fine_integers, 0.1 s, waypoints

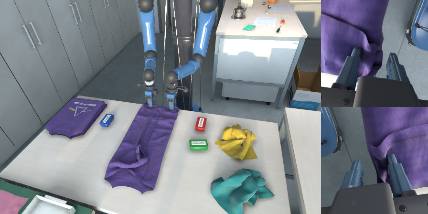R 490 -78 817, 4 0 -100, 100 0 4, 42. L 490 74 817, 3 0 -100, -100 -1 -3, 44. Base. Camera 1544 420 1713, -72 -30 -63, -32 94 -8
49026,-7755,81713,22030,22035,453,4200,49003,7362,81724,-22087,21955,-344,4369,0,0,0

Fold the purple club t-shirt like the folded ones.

47213,-7739,81003,21331,21324,1868,6780,47192,7409,81000,-21377,21246,-1756,6556,8,12,-3
